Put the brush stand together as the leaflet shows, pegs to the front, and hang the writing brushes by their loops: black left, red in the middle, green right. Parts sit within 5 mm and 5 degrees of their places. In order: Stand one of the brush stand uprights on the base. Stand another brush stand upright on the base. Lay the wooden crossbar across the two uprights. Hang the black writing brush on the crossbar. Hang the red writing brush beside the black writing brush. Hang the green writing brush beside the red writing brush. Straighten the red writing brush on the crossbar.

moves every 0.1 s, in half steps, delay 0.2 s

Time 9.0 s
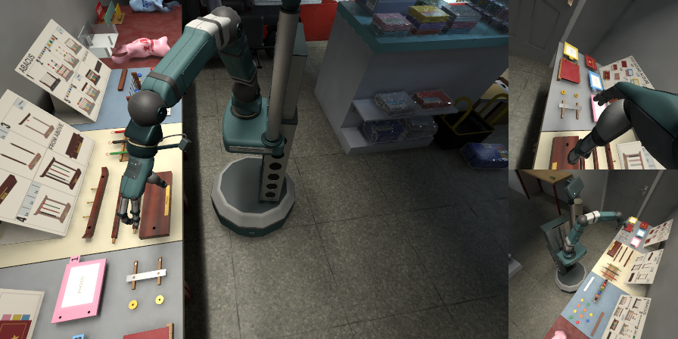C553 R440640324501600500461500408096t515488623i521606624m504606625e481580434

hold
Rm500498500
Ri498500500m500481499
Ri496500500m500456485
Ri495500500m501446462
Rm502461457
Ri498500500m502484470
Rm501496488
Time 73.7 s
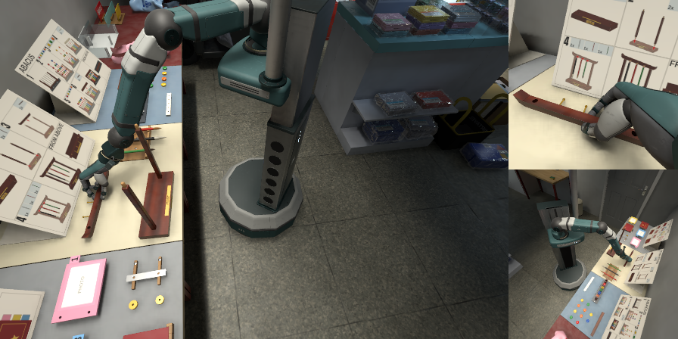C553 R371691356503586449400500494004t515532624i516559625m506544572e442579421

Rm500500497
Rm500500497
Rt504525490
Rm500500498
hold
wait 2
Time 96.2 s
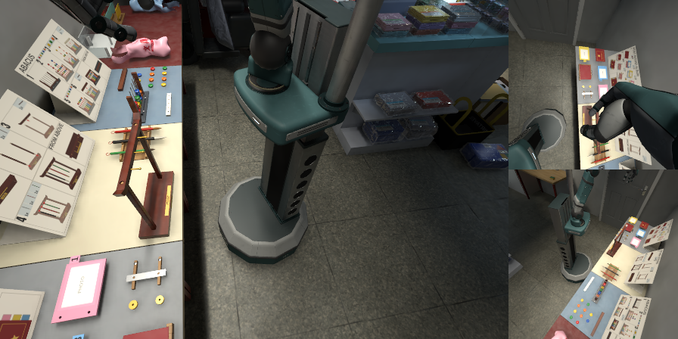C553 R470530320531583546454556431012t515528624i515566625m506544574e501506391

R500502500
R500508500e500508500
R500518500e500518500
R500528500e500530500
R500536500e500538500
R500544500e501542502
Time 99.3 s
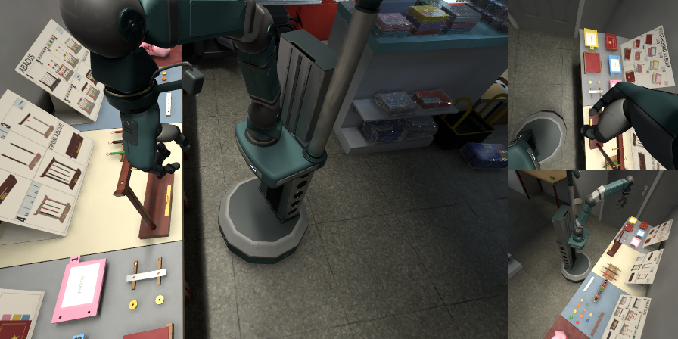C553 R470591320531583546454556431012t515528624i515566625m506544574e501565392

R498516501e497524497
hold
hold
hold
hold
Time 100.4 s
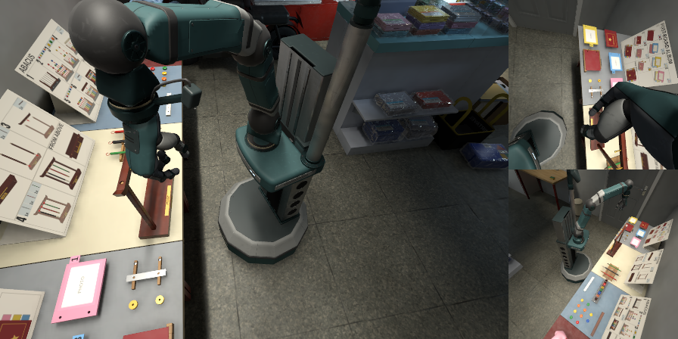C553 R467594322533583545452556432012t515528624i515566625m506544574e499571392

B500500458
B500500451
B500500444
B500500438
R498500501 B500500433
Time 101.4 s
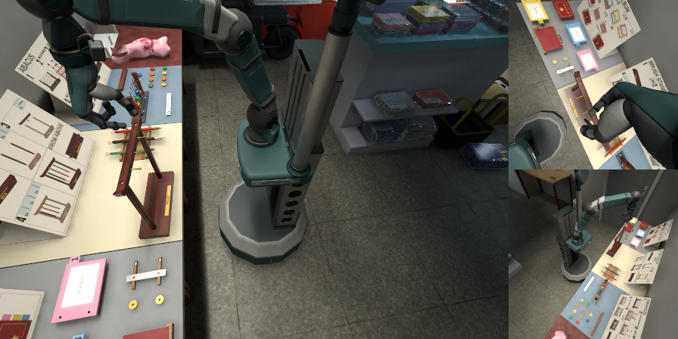C553 R429594356549583528429556458012t515528624i515566625m506544574e488571406

B500500412
B500500411
B500500411
B500500411
B500500411
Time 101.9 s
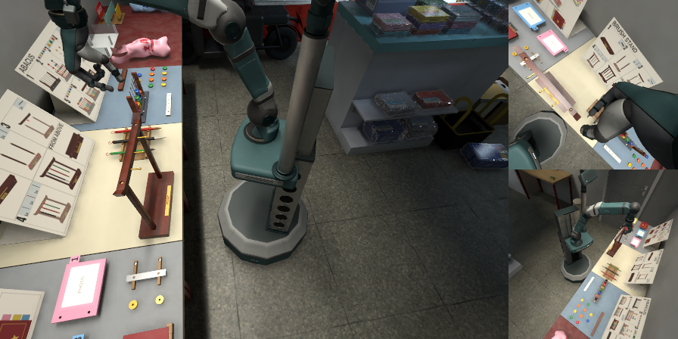C553 R413594390555583511419556482012t515528624i515566625m506544574e484571419

B500500413
B500500415
B500500418
B500500421
B500500426
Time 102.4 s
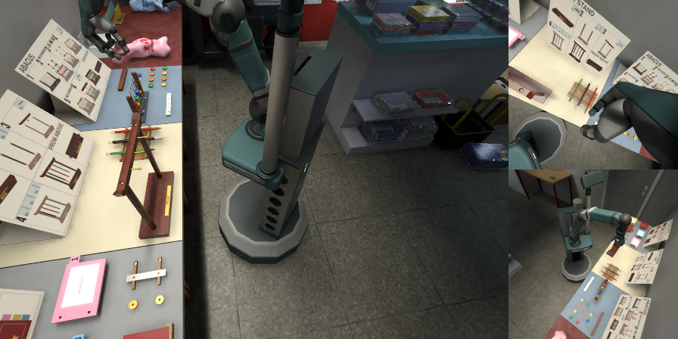C553 R407594426556583494417556508012t515528624i515566625m506544574e484571433

R500500500 B500500430
B500500436
B500500441
B500500448
B500500454
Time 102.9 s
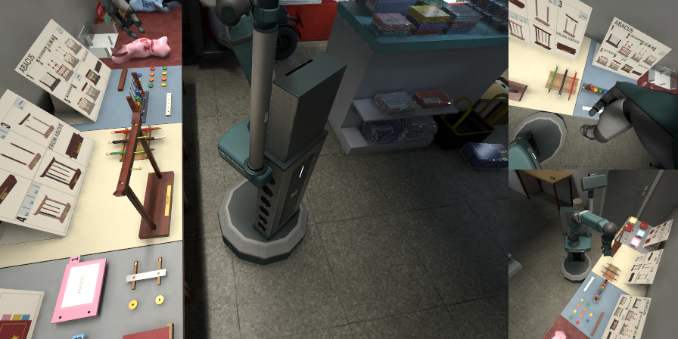C553 R411594455553583481422556527012t515528624i515566625m506544574e487571443

B500500461
R500500497 B500500468
R500500497500498500500 B500500475
B500500483
R499500498 B500500491
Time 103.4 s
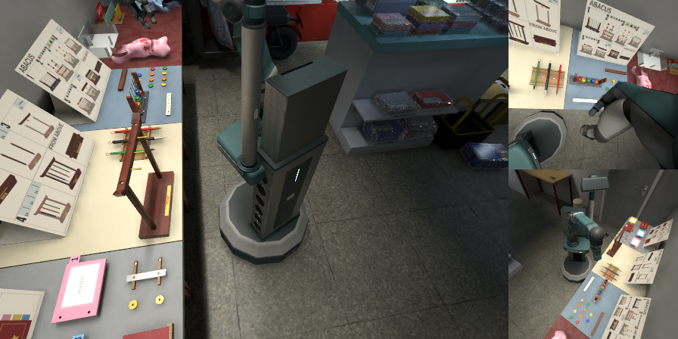C553 R416594470550583474426556537012t515528624i515566625m506544574e490571448

B498500496
B490500496
B479500493
B467500488
R503498497 B457501484
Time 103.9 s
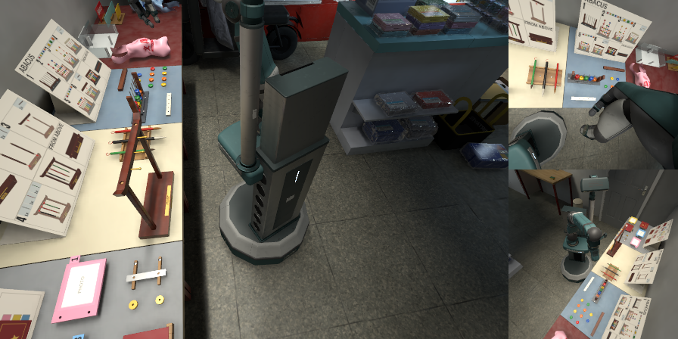C553 R419595470549583473427556539012t515528624i515566625m506544574e493571446

B448501480
B440501478
B434501476
R502498499 B431502474
B429502473
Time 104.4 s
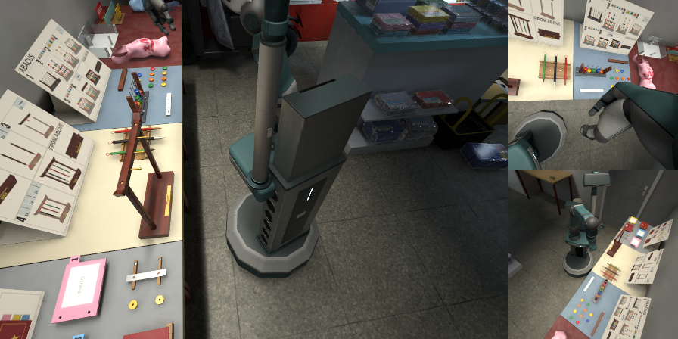C553 R438594454547583470430556544012t515528624i515566625m506544574e509571426

B430502474
B432502476
B436501477
B443501479
B451501481
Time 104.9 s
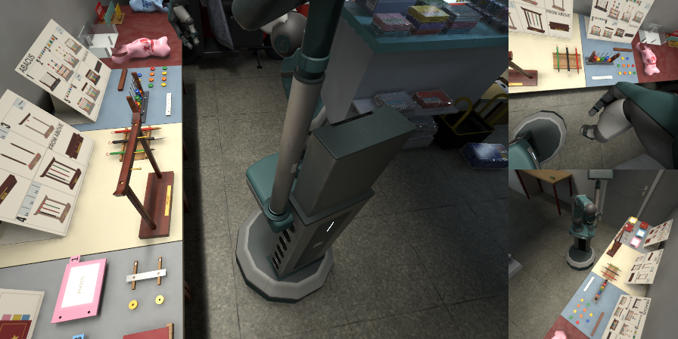C553 R460594433544583466434556550012t515528624i515566625m506544574e528571398

B460501484
B470501490
B482500495
hold
R498502501
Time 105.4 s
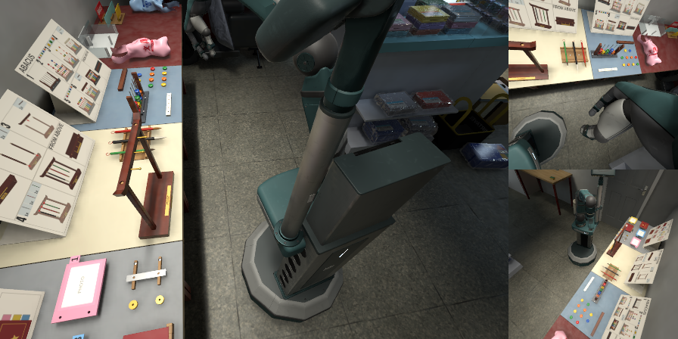C553 R471594420542583464436556553012t515528624i515566625m506544574e537571382

hold
hold
R484516503501506502500
R465536511502514506500
R443556516503522510500
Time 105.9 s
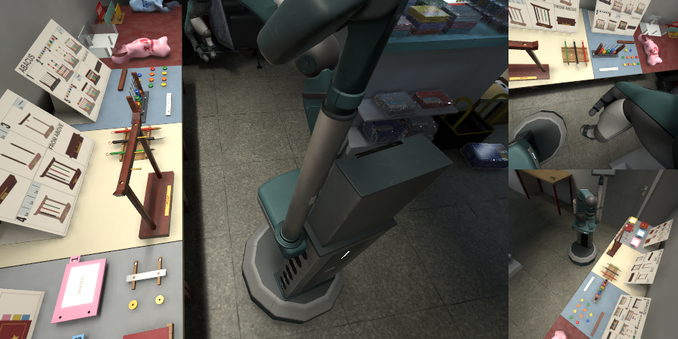C553 R469595420541583463437556554012t515528624i515566625m506544574e537571382

R432566518505528512500
R424574519503532513500
R419578518502532514500
R419576515503532516500
R419576512501532517500
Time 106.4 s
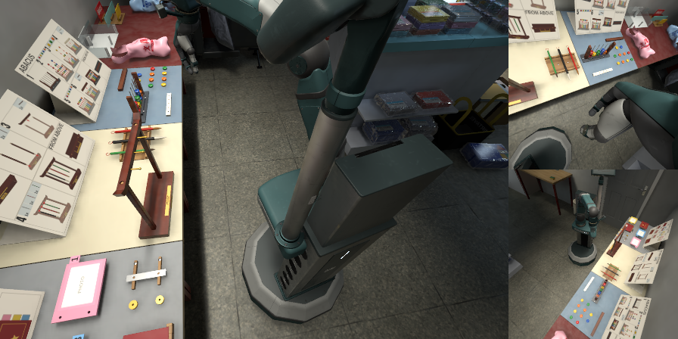C553 R451612425524587457447549569012t515528624i515566625m506544574e531573384

R420576510501530517500
R420578510501530517500
R418578508500530518500
R418578508498530517500
R417576504497530518500
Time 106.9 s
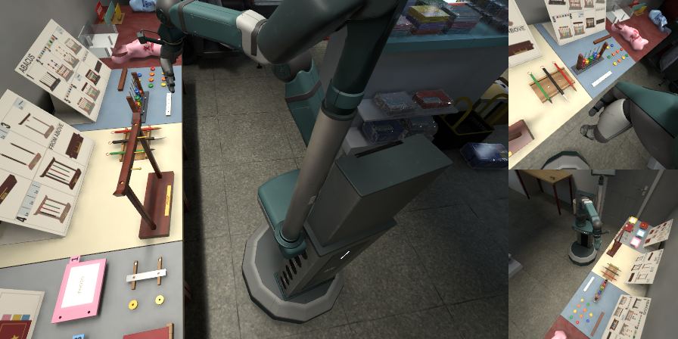C553 R430632428500589454461542582012t515528624i515566625m506544574e522578387

R416578502497530518500
R418578501495528519500
R418576501495528519500
R418576498494528521500
R418576495493526519500
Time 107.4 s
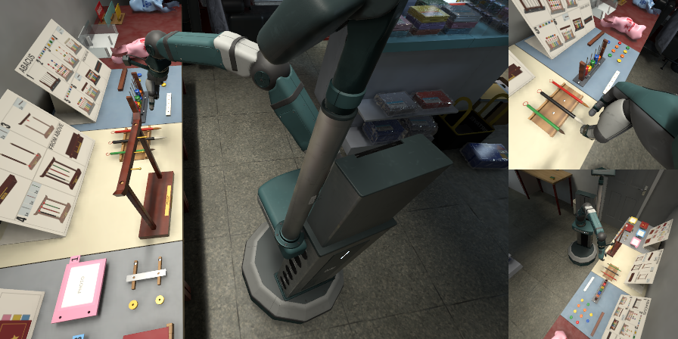C553 R408652428476585453476541588012t515528624i515566625m506544574e511588390

R420576494493526519500
R422572494493524519500
R438558494493520516500
R455542496495514512500
R476522499
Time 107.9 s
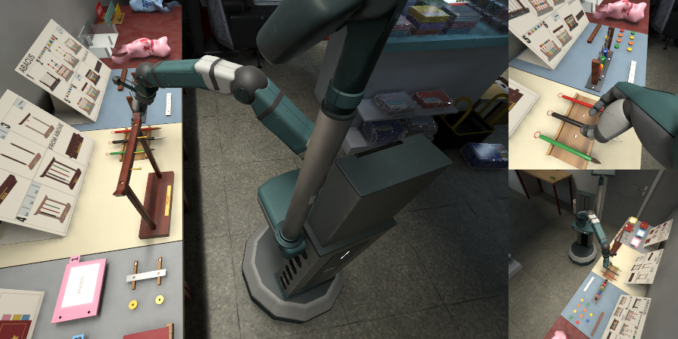C553 R387669427454577455489545589012t515528624i515566625m506544574e499601391

hold
hold
hold
hold
R499516498
R497534497
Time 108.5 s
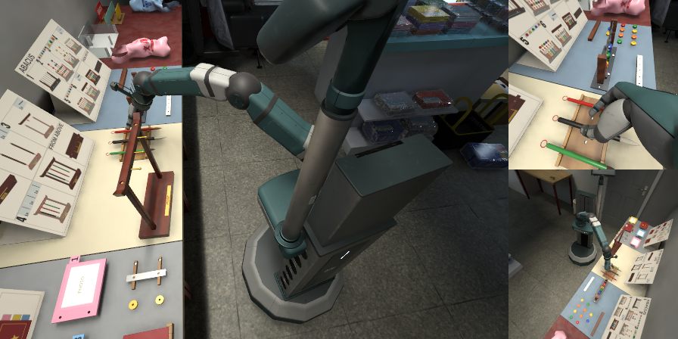C553 R384672427451575456490545589012t515528624i515566625m506544574e497603391

R493550495
R491552492
R488548489500498500500
R487540487
R487532487501498502500
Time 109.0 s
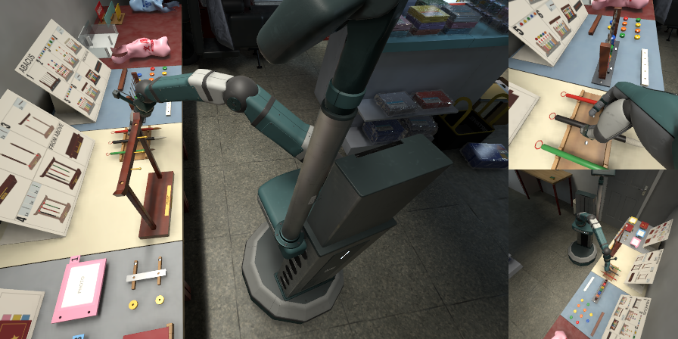C553 R383682425451575456490546588012t515528624i515566625m506544574e494608392

R490526488501498502500
R494516492500498500500
hold
hold
hold
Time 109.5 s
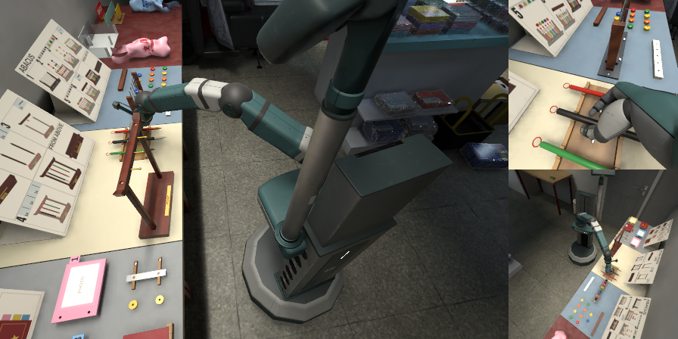C553 R380689423452575455488545588012t515528624i515565625m506544574e491612391

Rt500505500i500496500
hold
Ri500495500
Rt500504500i500495500
Rt500499500i500495500
Ri501495500
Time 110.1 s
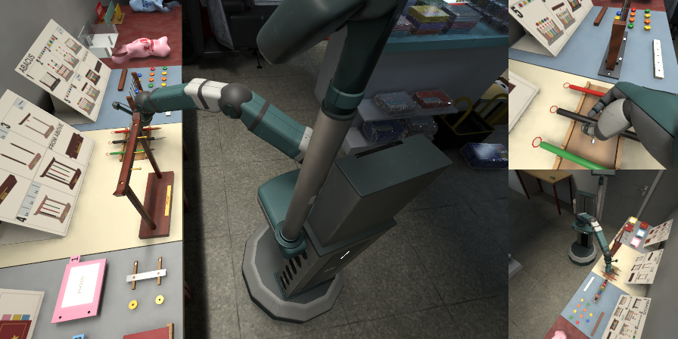C553 R380689423452575455488546588004t515532624i516560626m506544574e491612391

Rt500501500i500499500
Rt501509498i501493497m500500499
Rt502517495i503486494m500500497
Rt502520493i503482492
Rm500500497
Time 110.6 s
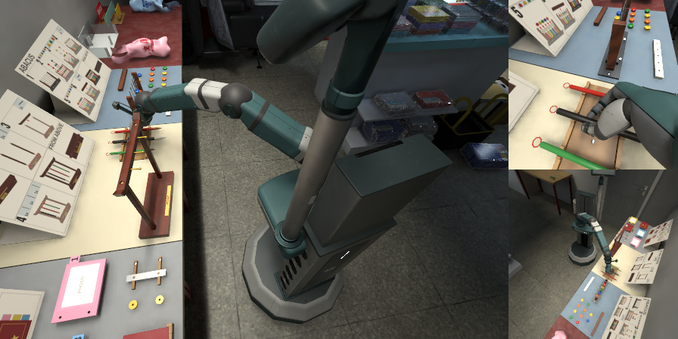C553 R380689423452575455488546588001t515533624i516556625m506544573e491612391

Rm500500497
Rm500500497
Rm500500497
hold
Rt503518494m500500498
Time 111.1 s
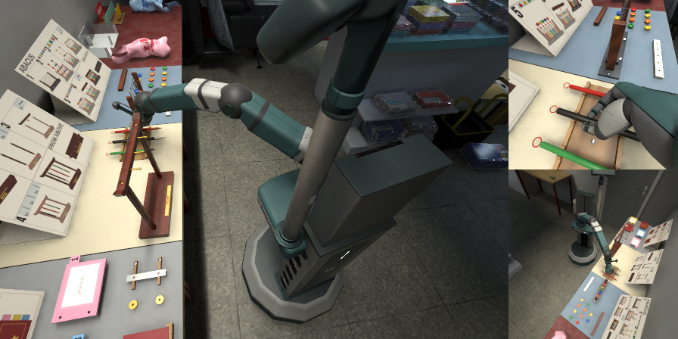C553 R380689423452575455488546588001t515534624i516556625m506544568e491612391

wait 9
R500478500
R503454500500502503500
R510430499502504512500
R516420500503506519500
R523416499503508526500
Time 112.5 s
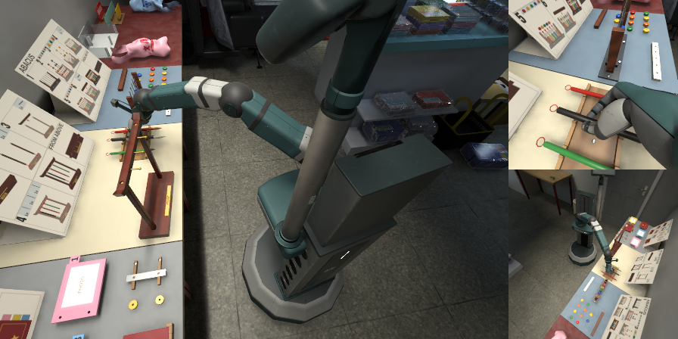C553 R380683423450574455488545588001t516534624i516556625m506544567e494607390

R527420498504510530500
R528420500503512534500
R528420500503512534500
R528422500501510536500
R527422498501510536500
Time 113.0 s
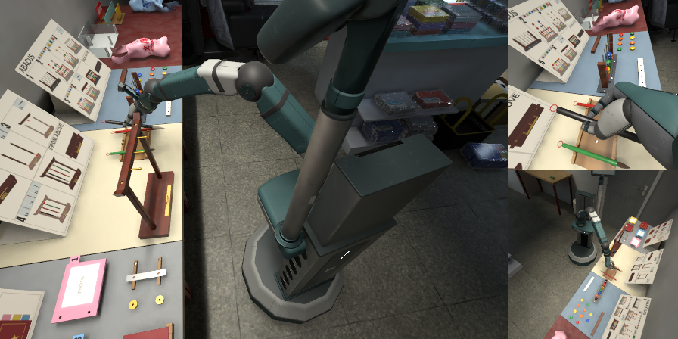C553 R386662423429560463485539591001t516534624i516556625m506544567e508588386

R527422498501510536500
R526422500502508537500
R526422500502508537500
R524422498499506537500
R524422498499506537500
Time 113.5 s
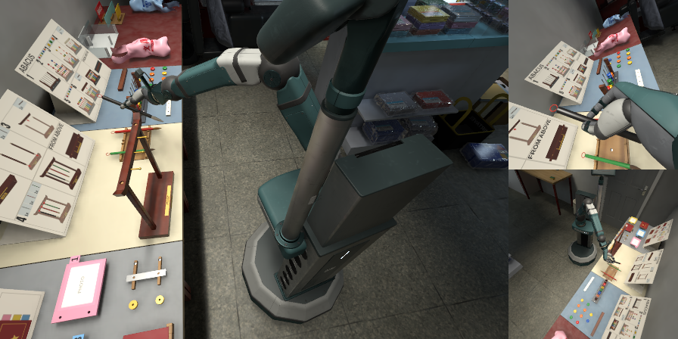C553 R392641423411534470481531593001t516534624i516556625m506544567e521578381

R526424500499506537500
R526424500499504537500
R523424499499504537500
R523424499501502538500
R523424499501502538500
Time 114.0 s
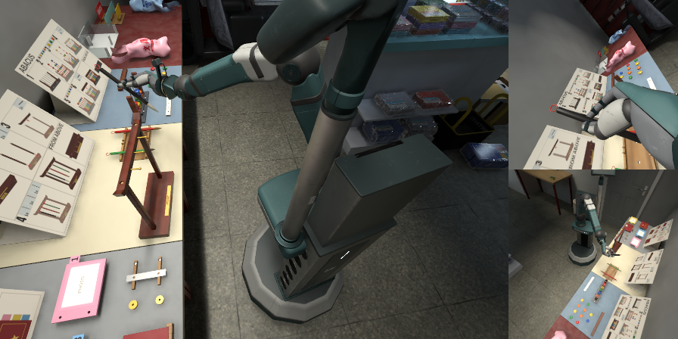C553 R398619423403504475477525594001t516534624i516556625m506544567e529573378

R523422499499500540500
R523422499498500538500
R521422501499500537500
R521422501501498538500
R520424499501498538500
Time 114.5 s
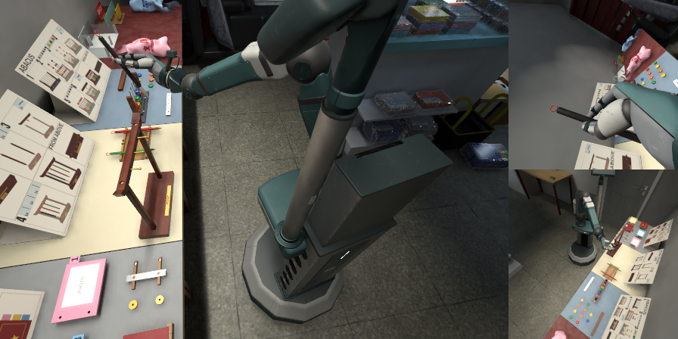C553 R404598423407472476471516594001t516534624i516556625m506544567e533571377

R518430500501496536500
R516444500500496528500
R511460501501498520500
R506478501501498510500
hold
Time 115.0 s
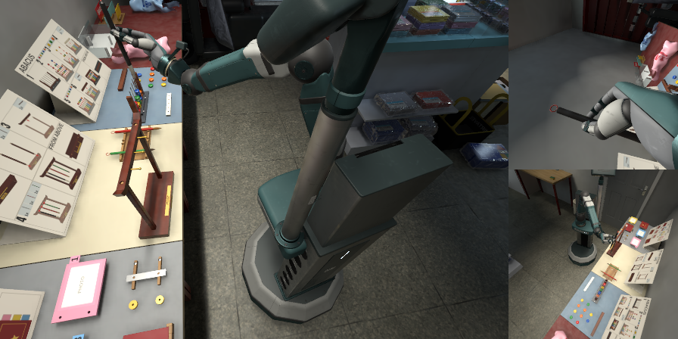C553 R409580423420447474466506594001t516534624i516556625m506544567e533571377

hold
hold
R501500502501500502500 B499500501
B493500503
B483500506
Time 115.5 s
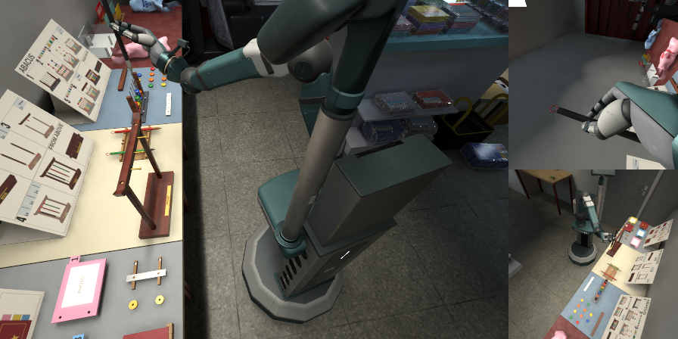C553 R410578423421444474465505594001t516534624i516556625m506544567e533571377

R502498496500500500500 B470500508
B457500511
R502498499 B447499514
B440499518
B435499519
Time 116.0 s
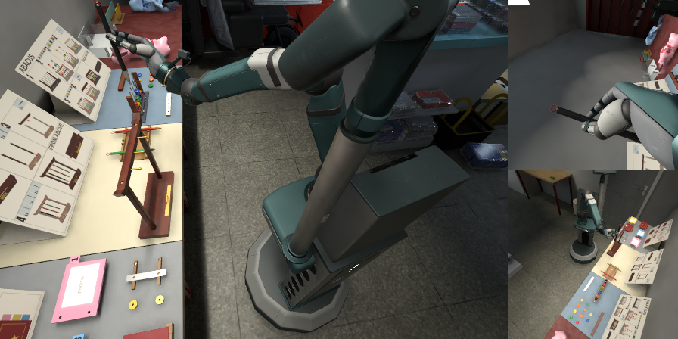C553 R414578401423444471462505592001t516534624i516556625m506544567e539571361

B432499519
B431499520
B434499520
R500500500 B440499518
R501500502 B448499516
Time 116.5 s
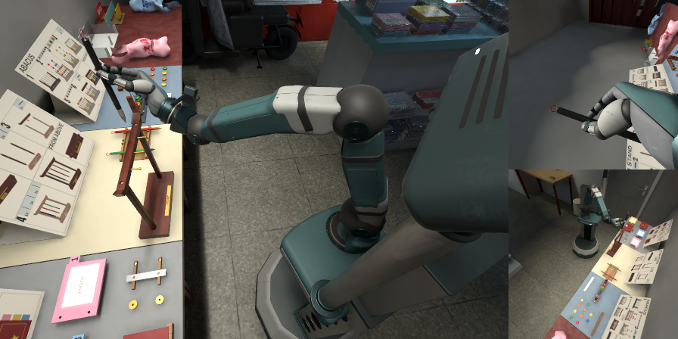C553 R425578360425444465455505589001t516534624i516556625m506544567e552571328

B458500512
R500500503 B469500509
B482500506
R497502503
hold
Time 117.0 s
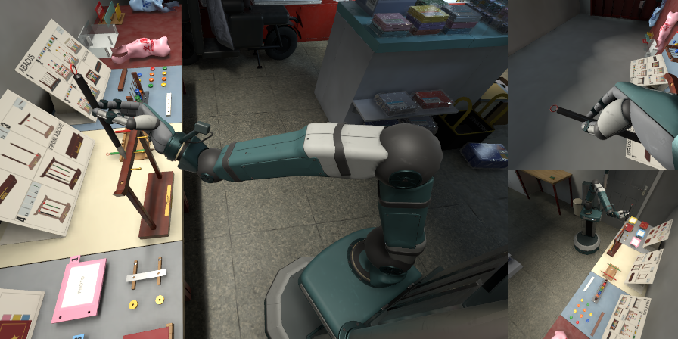C553 R433578336426444462452505588001t516534624i516556625m506544567e561571309

hold
hold
hold
hold
R511520501
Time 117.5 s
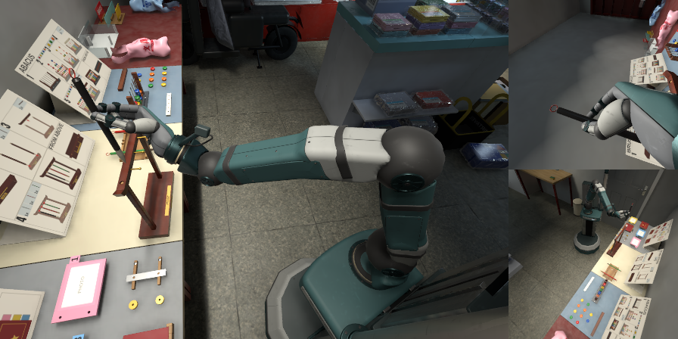C553 R433578336426444462452505587001t516534624i516556625m506544567e561571309

R526542500
R538566502500502500500
R545580501
R547594500500502500500
R545598501501502502500
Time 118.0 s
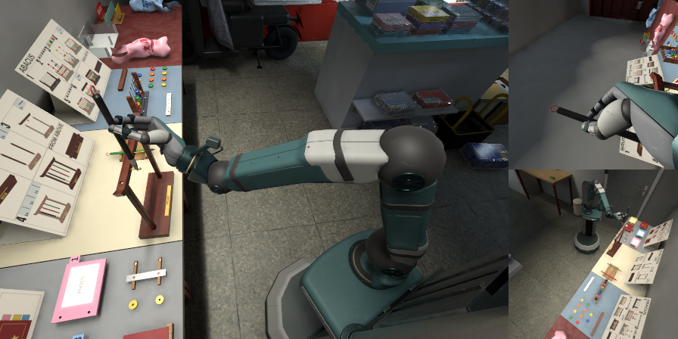C553 R439590336426444463453505588001t516534624i516556625m506544567e561571309

R538602505501502502500
R528604505500502500500
R516608507500502500500
R506608511501502502500
R490608516501502502500
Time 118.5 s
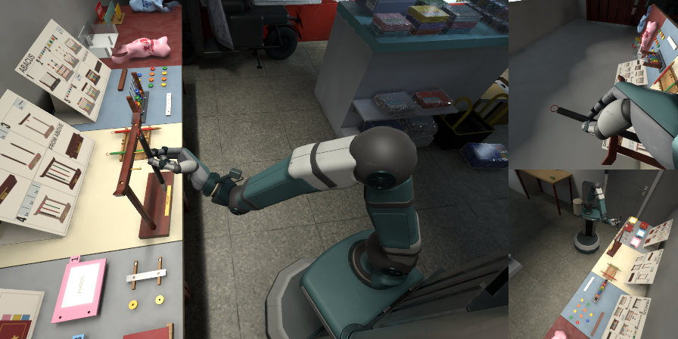C553 R448616337425444465455505589001t516534624i516556625m506544567e551577313

R478604518500502500500
R471598519500502500500
R467588517
R462564511
R464536504
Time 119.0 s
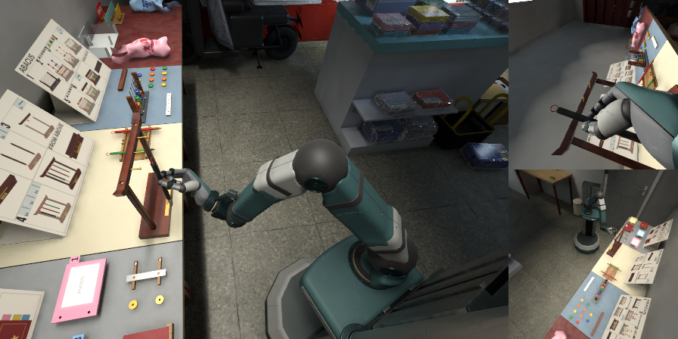C553 R443642341425444466456504590001t516534624i516556625m506544567e532594320

R477514501
hold
hold
R502498499500500500500
R500498500
R494498499
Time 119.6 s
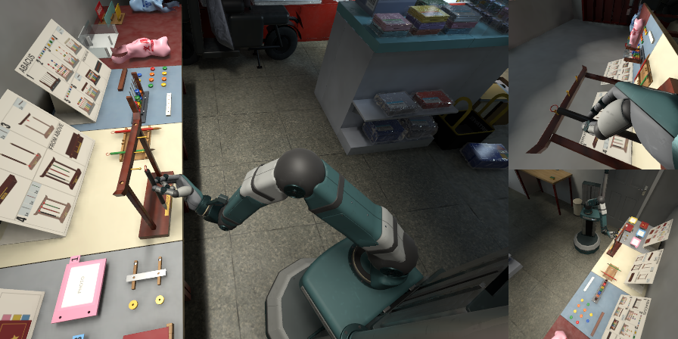C553 R438647342425444465456504590001t516534624i516556625m506544567e527599321

R492498499
R490498498502500499500
R489498499
R487498497
R487500497500498500500
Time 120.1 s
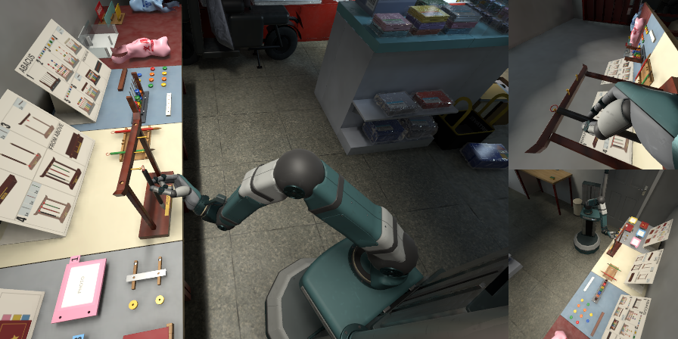C553 R436646341425445465456503590001t516534624i516556625m506544567e527599321

R487500497
R489500499
R490502498
R492506499
R494506499
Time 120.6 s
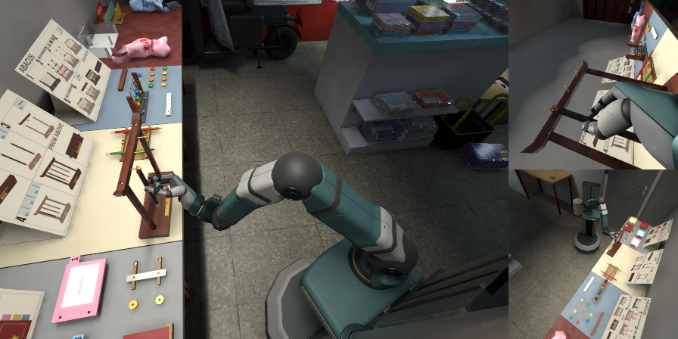C553 R433646341425444464455503589001t516534624i516556625m506544567e526601320

R497504500
hold
hold
Rt499492500i499505500
Rt500491500
Rt500491500
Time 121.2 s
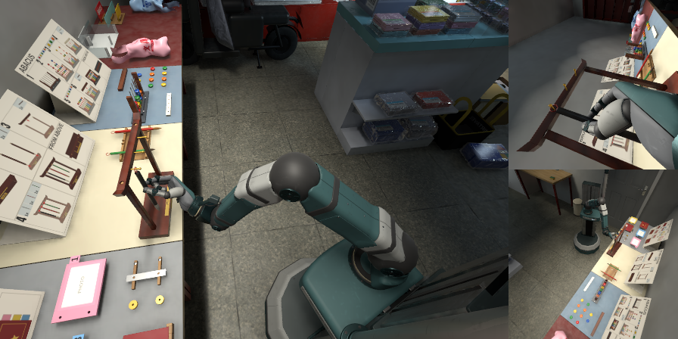C553 R432647341425445464455503589001t516534624i516556625m506544567e525602320

Ri499505500
Rt499500500i502505500
Rt500502500i502505500
Rt500503500i502503500
Ri502502500
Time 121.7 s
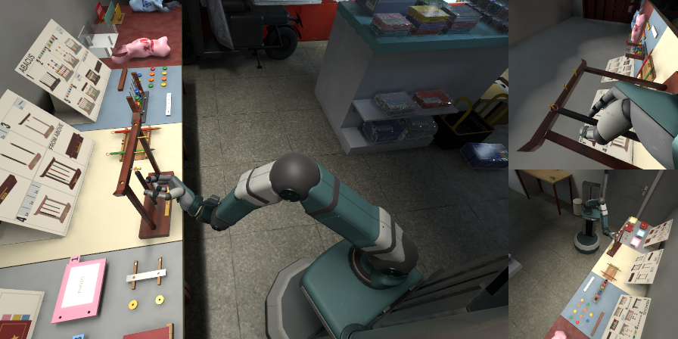C553 R432647341425445464455503589014t515525624i517564625m506544567e525602320

Ri503501500
Ri503500501
hold
hold
R511500507
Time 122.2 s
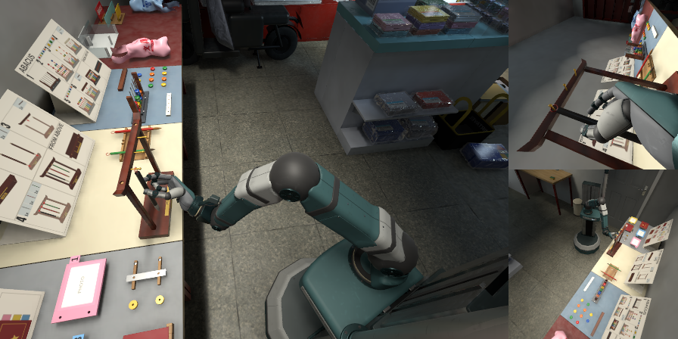C553 R432647341425445464455503589012t515528624i521566626m506544567e525602320

R523500512500502500500
R534498516500504500500
R538498518500506500500
R538500518
R531500516501504502500
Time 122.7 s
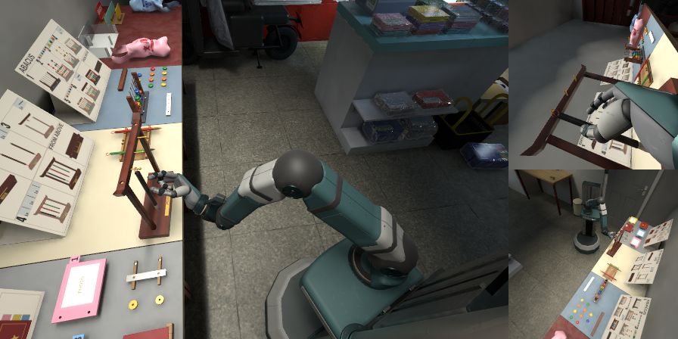C553 R438647343424445466457503590012t515528624i521566626m506544567e527599322

R518500509
hold
hold
hold
R509504498499502493500i494502499m500500508
R517506496499502483500t500505499i495497498m500500507
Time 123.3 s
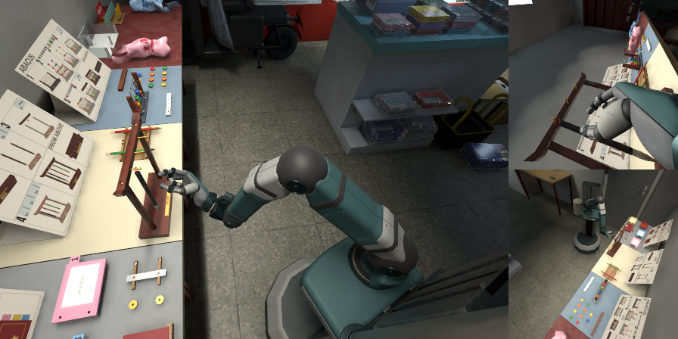C553 R442647345423444468459503591012t515528624i521566626m506544567e528598323

R526508494500504474500t500501500i496499500m500500506
R532510492502504467500t500505499i499496499m500500501
R535512492502504462500t501512497i501489497m500500497
R536512491501504460500t500501500i500498500m499500500
R535512489501502460500t500504499i500496499m500500499
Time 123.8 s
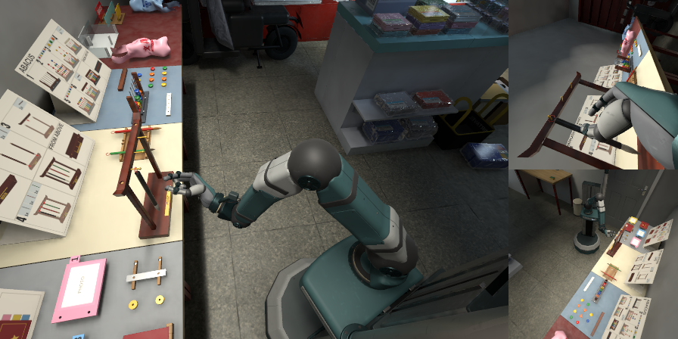C553 R447650344413461470463511592006t515532623i516563624m506543574e537588320

R534514490501502460500t499491502i499507502m500500502
R534512490502502462500
R534512490502500462500
R534512490501500460500
R534514490501498460500
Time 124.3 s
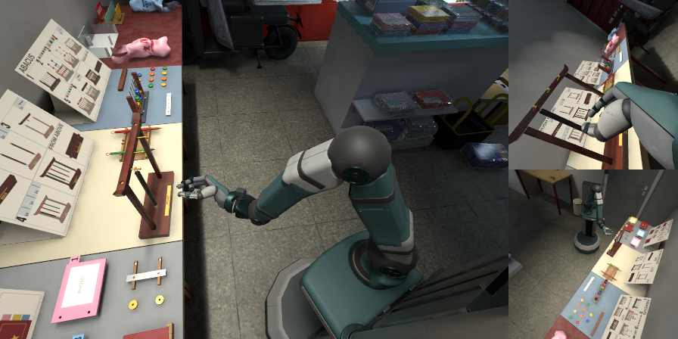C553 R456655342404493472471521593009t515529624i516564625m506543574e553576315

R532514492501498460500
R532514492501496460500
R530512493499496462500
R529512494499496464500
R522510495498496470500
